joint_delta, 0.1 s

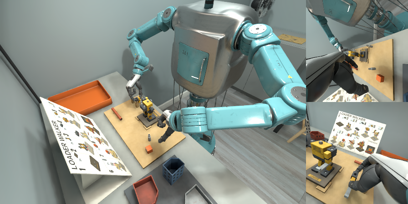R joints 46 56 -74 128 15 -53 93, 422 -129 880, 6 44 -90, 100 -2 6, 16, tips 15 25 124, 15 67 125, 7 44 67. L joints 75 53 -73 90 118 -66 -109, 509 198 971, 42 -27 -87, 56 83 1, 42, tips 15 -7 124, 15 -85 125, 7 -43 74. Torso joints 324. Base. Camera 736 489 1465, -42 -61 -67, -80 60 -4

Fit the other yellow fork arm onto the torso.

R580502506559586425496485t501515497i502484496m500500497 L500500500499500499500501t500500500i500500500m500500500 B500500500
